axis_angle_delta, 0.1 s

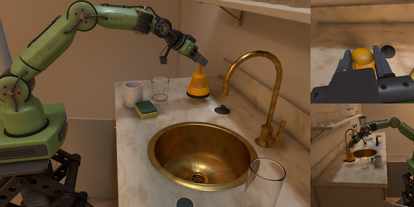R 690 87 193, 76 17 -62, 23 -97 0, 44. Camera 363 -806 468, 14 88 -45, 99 -16 -1

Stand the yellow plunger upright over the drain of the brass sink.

position: -1.9 -5.4 0.0; rotation: -0.20 0.29 -0.93 1.6; gripper: 3.4
